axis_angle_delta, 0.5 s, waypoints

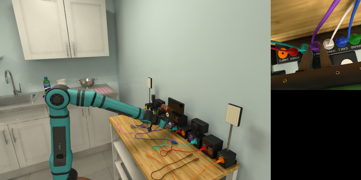R 761 -273 912, 82 -20 -53, 23 97 -1, 18. Camera -49 -910 1482, 60 76 -27, 78 -62 -3

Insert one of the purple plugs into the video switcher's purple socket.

position: 0.4 -0.1 -0.1; rotation: 0.71 -0.70 -0.02 0.6; gripper: 0.9
